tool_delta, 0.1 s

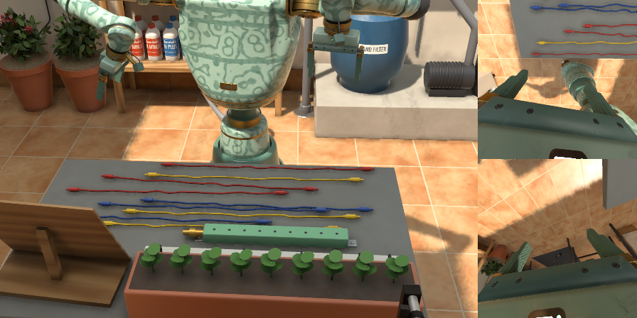R -434 824 1598, -36 92 13, -31 1 -95, 110. L 227 682 1354, 0 100 -1, -95 0 31, 110. Base. Camera 993, -2 57 82, 100 3 0

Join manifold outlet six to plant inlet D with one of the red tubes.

R500500500 L500500500 B524499515
